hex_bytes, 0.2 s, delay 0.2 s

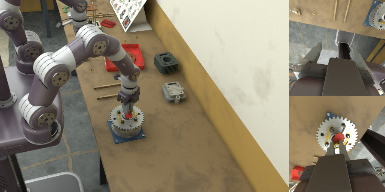R 15 1061 1013, 0 100 0, -64 0 -77, 18. L -213 888 1224, 0 100 1, 32 1 -95, 94. Base. Camera 1199, 6 69 72, 100 -9 0

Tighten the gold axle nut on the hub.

7FD8067F37FE7FF814A607FC7F8801800800800000800800800
